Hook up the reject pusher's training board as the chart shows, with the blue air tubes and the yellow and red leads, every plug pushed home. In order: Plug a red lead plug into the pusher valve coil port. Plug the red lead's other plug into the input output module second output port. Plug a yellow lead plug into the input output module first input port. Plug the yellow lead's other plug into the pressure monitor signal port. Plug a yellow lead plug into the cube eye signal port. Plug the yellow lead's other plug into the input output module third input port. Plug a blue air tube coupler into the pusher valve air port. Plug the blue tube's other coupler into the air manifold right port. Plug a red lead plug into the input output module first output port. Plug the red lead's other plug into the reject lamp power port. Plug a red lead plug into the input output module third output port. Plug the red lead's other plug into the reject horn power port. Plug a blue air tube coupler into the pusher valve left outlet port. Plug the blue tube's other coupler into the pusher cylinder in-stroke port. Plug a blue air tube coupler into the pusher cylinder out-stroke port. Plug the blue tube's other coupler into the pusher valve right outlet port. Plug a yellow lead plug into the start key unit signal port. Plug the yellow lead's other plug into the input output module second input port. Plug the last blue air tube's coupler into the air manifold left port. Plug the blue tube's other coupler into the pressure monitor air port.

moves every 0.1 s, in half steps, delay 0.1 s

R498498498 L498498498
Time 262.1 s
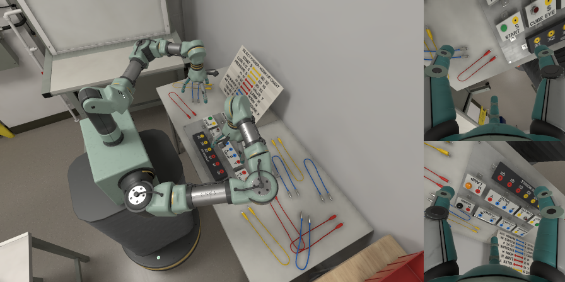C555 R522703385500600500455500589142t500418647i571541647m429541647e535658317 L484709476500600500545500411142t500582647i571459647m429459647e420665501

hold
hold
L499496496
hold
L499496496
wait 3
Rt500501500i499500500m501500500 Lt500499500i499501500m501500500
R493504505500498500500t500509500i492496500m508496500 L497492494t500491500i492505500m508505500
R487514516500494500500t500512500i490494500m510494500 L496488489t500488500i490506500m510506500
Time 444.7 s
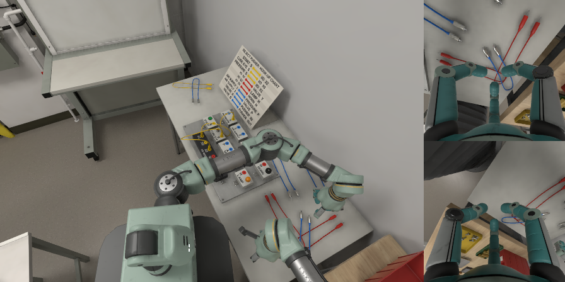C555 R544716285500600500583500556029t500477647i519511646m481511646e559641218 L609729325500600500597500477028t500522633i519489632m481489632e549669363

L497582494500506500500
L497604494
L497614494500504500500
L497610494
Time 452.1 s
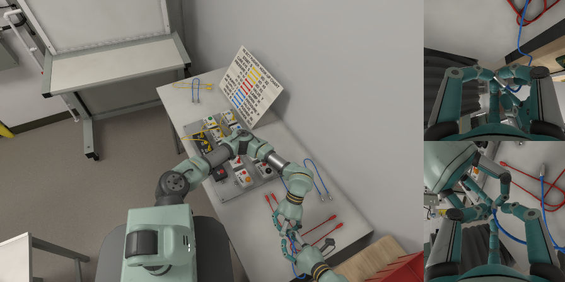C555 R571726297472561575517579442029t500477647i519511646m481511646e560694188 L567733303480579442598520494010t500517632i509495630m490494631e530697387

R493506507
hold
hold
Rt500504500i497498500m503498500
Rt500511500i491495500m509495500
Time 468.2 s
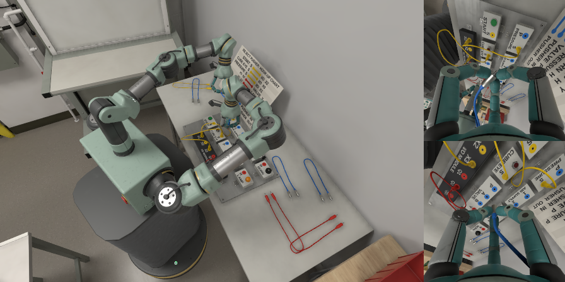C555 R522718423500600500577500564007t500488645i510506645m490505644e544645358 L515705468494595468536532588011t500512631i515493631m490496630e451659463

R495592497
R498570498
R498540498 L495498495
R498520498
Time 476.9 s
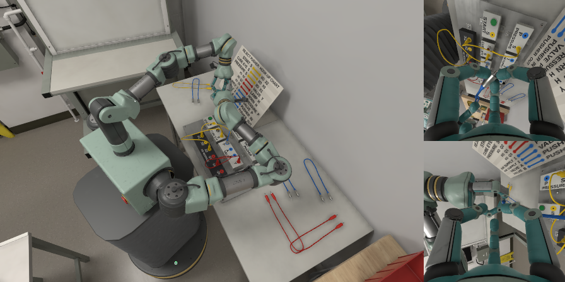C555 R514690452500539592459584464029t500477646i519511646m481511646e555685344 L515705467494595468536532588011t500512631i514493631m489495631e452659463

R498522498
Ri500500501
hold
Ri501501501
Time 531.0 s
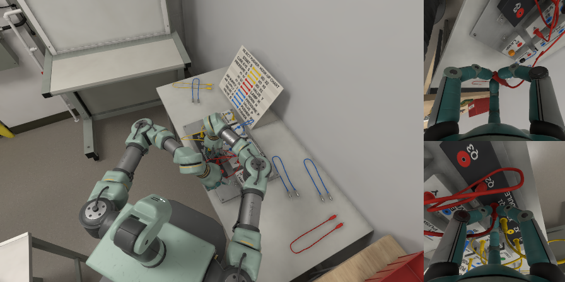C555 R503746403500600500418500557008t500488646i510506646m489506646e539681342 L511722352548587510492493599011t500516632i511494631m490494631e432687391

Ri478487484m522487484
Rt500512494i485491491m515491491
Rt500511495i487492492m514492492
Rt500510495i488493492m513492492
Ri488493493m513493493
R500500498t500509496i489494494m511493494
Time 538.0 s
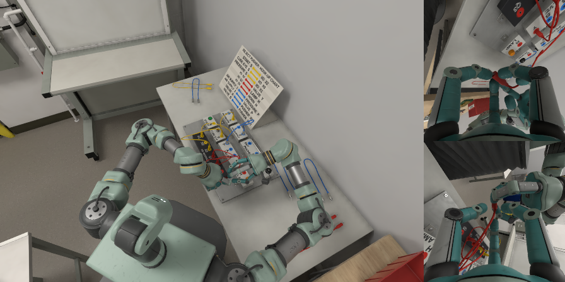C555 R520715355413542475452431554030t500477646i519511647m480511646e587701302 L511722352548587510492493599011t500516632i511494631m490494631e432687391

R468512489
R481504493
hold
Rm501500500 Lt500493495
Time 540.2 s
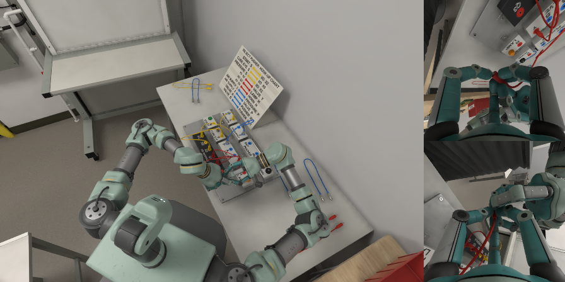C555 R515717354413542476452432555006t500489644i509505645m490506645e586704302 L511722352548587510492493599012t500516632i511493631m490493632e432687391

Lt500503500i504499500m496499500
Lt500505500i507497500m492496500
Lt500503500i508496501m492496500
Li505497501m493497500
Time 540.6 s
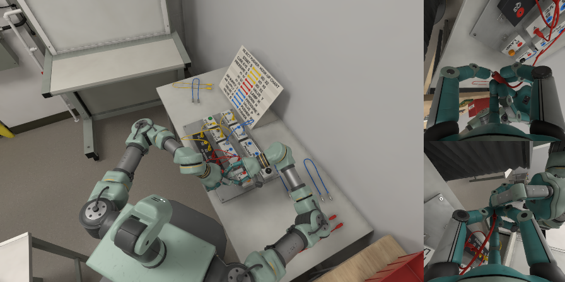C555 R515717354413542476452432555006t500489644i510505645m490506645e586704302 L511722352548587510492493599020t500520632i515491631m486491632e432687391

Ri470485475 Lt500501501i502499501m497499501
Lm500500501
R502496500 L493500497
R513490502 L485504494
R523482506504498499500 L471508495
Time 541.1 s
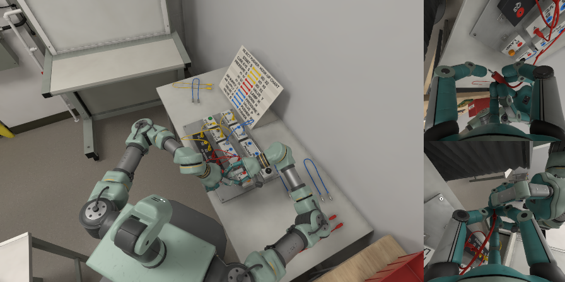C555 R515717354413542476452432554006t500489644i510505645m490506645e586704302 L511722352548587510492493599030t500523633i519489632m480488633e432687391

R535474512512494498500 L457506499500500502500
R536470518527488493500 L453498508501500504500
R530468523545478488500 L455488520499502508500
R524468524562466485500 L460478529500502510500
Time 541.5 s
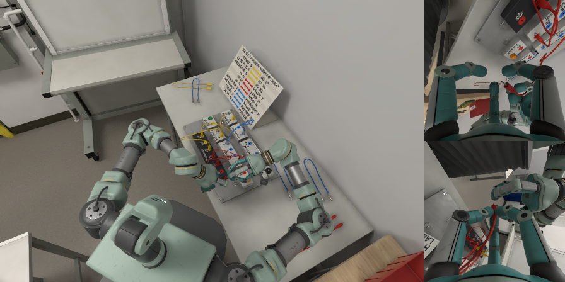C555 R521714356414545476449429549006t500489644i509505645m490506645e587700303 L506723352548587510492493599029t500523633i519489632m481488633e427687392

R520470523572458482500 L463472535498504514500
R518472523576450481500t500520487i469486474 L464470537498504514500
R518474523576446479500 L466470536499504516500
R516476522573440477500 L466470536499504516500
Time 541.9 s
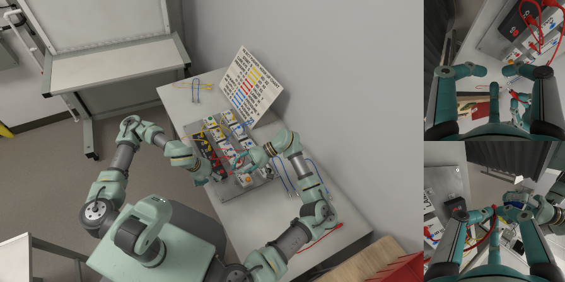C555 R525710360424561478436423508006t500489644i509505645m490506645e587690306 L499719357542591509494493600029t500523633i519489632m481488633e421683393

R516478522569438476500 L468470538499504516500
R516482522567434474500 L468470538497504517500
R516484522563430475500 L468470538497504517500
R516488522558426474500 L468470536497504517500
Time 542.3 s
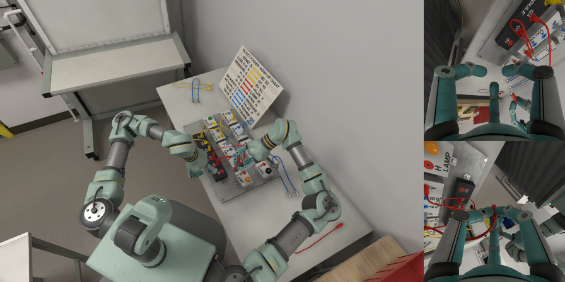C555 R528708365440578483434439456006t500489644i509505645m490506645e586678310 L494715364533594507497493600029t500523633i519489632m481488633e415677393

R516490522554424473500 L468470536499504516500
R514494522550422471500 L468470536499504516500
R514496522546420470500 L468468538499504516500
R516502524539418469500 L468468540497504519500
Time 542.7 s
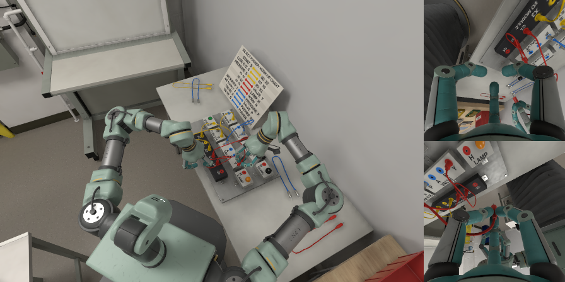C555 R532707369459591488455469416006t500489644i509505645m490506645e583668312 L488711370524597505500495600029t500523633i519489632m481488633e411671393

R516508524535416468500 L466468540497504519500
R519520525531416466500 L467466542497504519500
R519532525527418465500 L465466543497506519500
R519554525521426468500 L467464542497506521500
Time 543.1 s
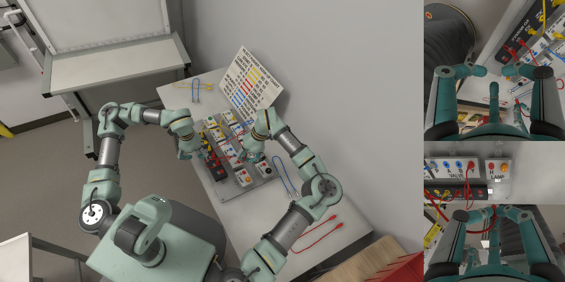C555 R535708373481598494496493400006t500489644i509505645m490506645e580661315 L482706377514599503503497600029t500523633i519489632m481488633e408664392

R518582523514440473500 L466466540497506521500
R516602520507460483500 L473472533497504517500
R510610512502478489500e495570517 L482480523498502511500
R507598507t500520488m530484474 L490488512499502506500
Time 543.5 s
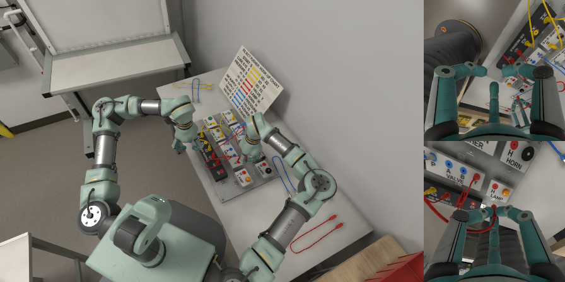C555 R539721378498600499533500406006t500489644i509505645m490506645e577662318 L477700384503600501506499600029t500523633i519489632m481489633e407656391

R502578502
R500552498502500500500
R499528496
R499512496
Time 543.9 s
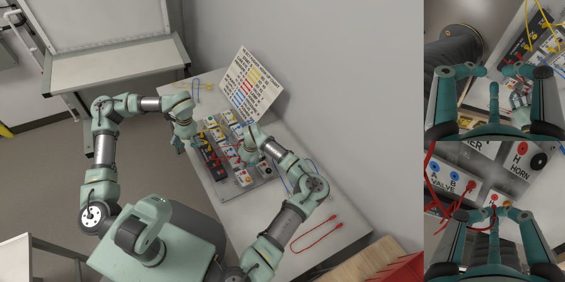C555 R540735379500600500537500407006t500489644i509505645m490506645e577672319 L475699386500600500507500600029t500523633i519489632m481488633e406654390

hold
L500498498
hold
hold
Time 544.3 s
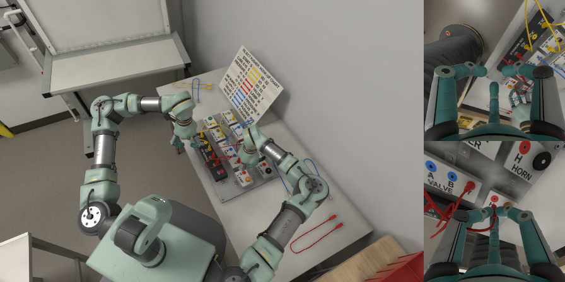C555 R540737379500600500537500407006t500489644i509505645m490506645e577673319 L475699386500600500507500600029t500523633i519489632m481489633e406654390

hold
hold
hold
R501498496
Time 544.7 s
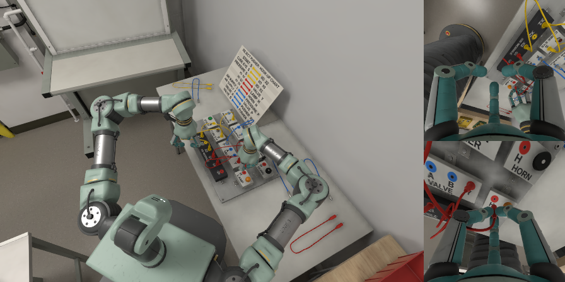C555 R540737379500600500536500407006t500489644i509505645m490506645e577673319 L475699386500600500507500600029t500523633i519489632m481489633e406654390

hold
hold
R500496498
hold
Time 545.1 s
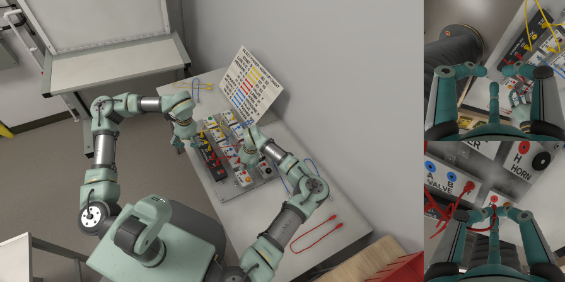C555 R540737379500600500536500407006t500489644i509505645m490506645e578673319 L475699386500600500507500600029t500523633i519489632m481489633e406654390

hold
R500504498500500498500
R500514500498500498500
R502522500497500496500
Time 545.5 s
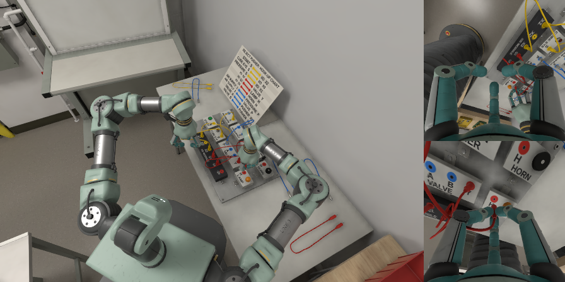C555 R540737379501600500536500407006t500489644i509505645m490506645e578673319 L475699386500600500507500600029t500523633i519489632m481489633e406654390

R502524502497500496500
R500522500
R500518498
R497514496
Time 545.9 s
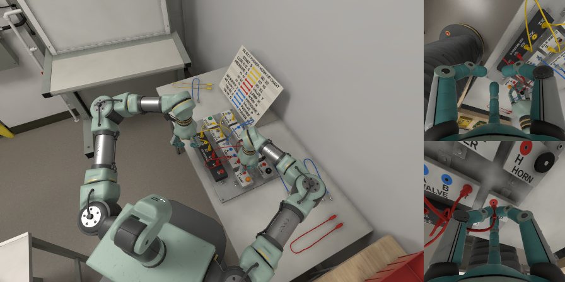C555 R541742379502600498536498407006t500489644i509505645m490506645e576675320 L475699386500600500507500600029t500523633i519489632m481489633e406654390

R497510496t500522486i471483475m530483475
R497508494
R497506496
R499506496
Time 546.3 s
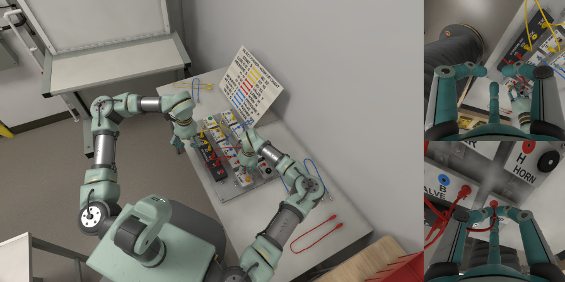C555 R540744379502600498536498407006t500489644i510504645m490506645e576676320 L475699386500600500507500600029t500523633i519489632m481488633e406654390

R500506498
hold
hold
hold
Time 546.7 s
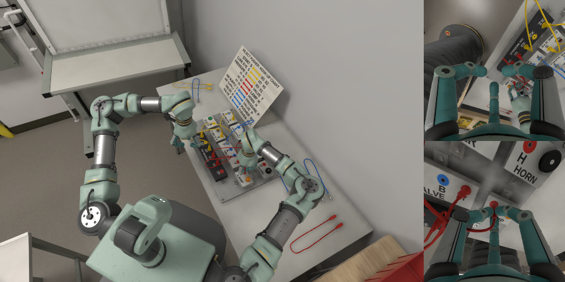C555 R540744379502600499536498407006t500490644i510504645m490506645e576677320 L475699386500600500507500600029t500523633i519489632m481489633e406654390

R500508498
R500514498
R499520496
R499520496
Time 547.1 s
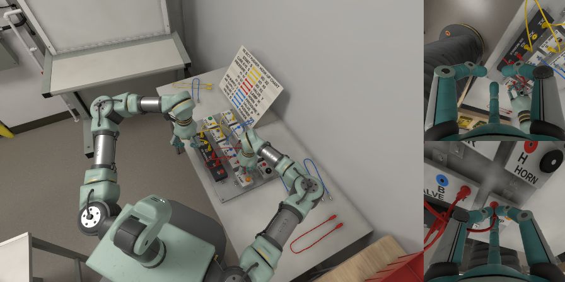C555 R540745379502600499536498407006t500490644i510504645m490506645e576677321 L475699386500600500507500600029t500523633i519489632m481488633e406654390

R501524496
R502526498
hold
hold
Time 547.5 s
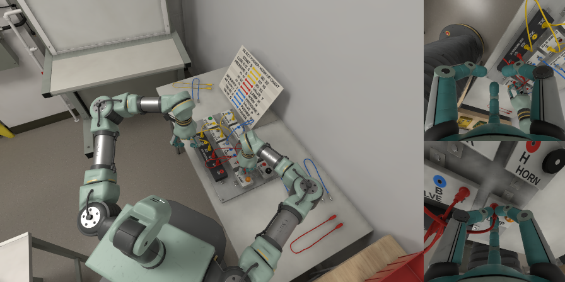C555 R540747379502600499536498407006t500490644i510504644m490506644e576679321 L475699386500600500507500600029t500523633i519489632m481488633e406654390

R499518496
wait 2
R499516496
R499506496
R499498496m529483476
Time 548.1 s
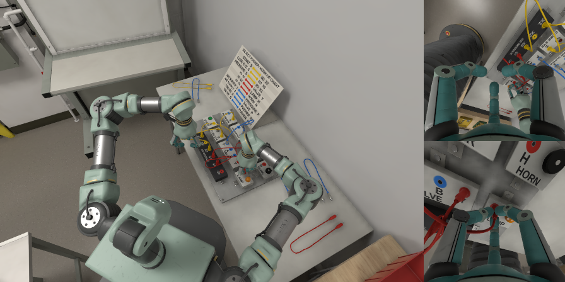C555 R540747379502600499536498407006t500490644i510504644m490506644e576679321 L475699386500600500507500600029t500523633i519489632m481489633e407654390

R499496496t500514491i478489484m521488484
Rt500500499i495499497m505497497
Rt500489503i508506502m492504502
R499498496t500488503i510507502m490506502
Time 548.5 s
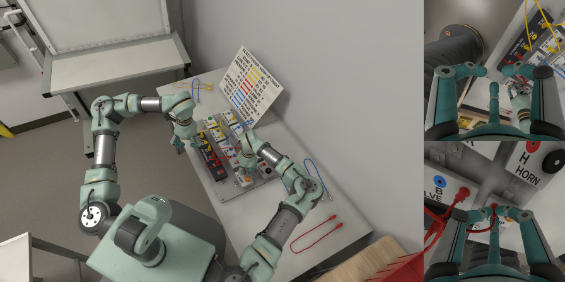C555 R540747379502600498536498407009t500488644i511505645m489506645e576678321 L475699386500600500507500600029t500523633i519489632m481489633e406654390

Rt500489502i510508502m490506502
Rt500496501i505504501m495503501
Ri501501500m499501500
Rt500501500
R500496498
R500492498
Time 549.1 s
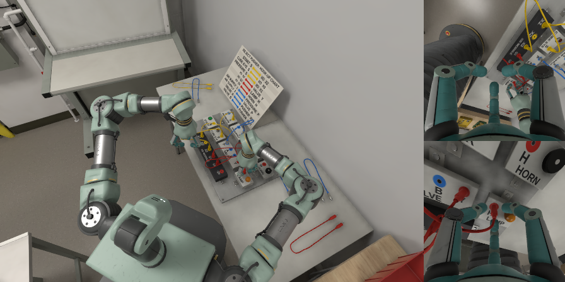C555 R540747379502600498536498407031t500477647i520512647m480512646e576678321 L475699386500600500507500600029t500523633i519489632m481488633e406654390

R500478498 L500494498
R500458498 L500492498
R500424498 L500486498
R499394496 L499480496
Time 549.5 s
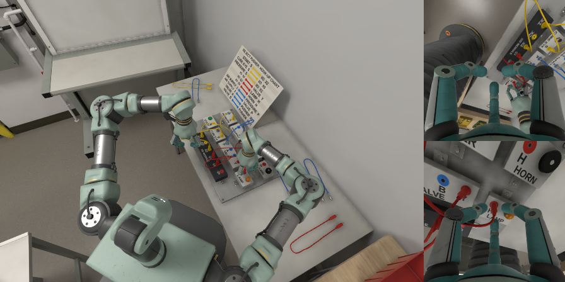C555 R540743379502600499536498407030t500477647i520512647m480512646e576677320 L475699386500600500507500600029t500523633i519489632m481489633e406654390

R499364496 L499476496
R499346496 L499472496
R499336496 L500472498
R500338498 L500472498
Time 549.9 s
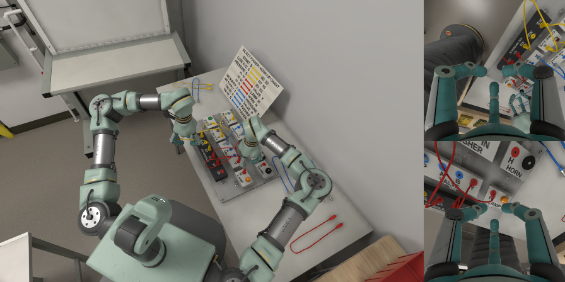C555 R540721379502600499536498407030t500477647i520512647m480512646e576664319 L475695386500600500507500600029t500523633i519489632m481488633e406652389

R497352496 L500474498
R499370496 L500478498
R499398496 L500480498
R500424498 L499486496
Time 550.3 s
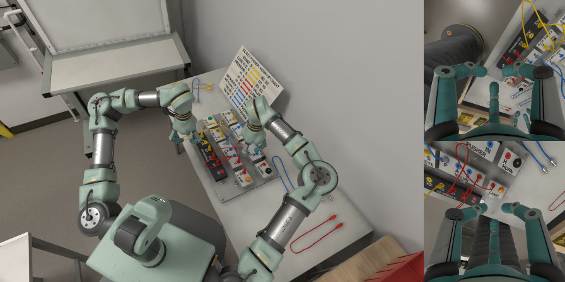C555 R540698379502600499536498407030t500477647i520512647m480512646e572647318 L475691386500600500507500600029t500523633i519489632m481489633e407649389

R500452498 L499490496
R500474498
hold
hold
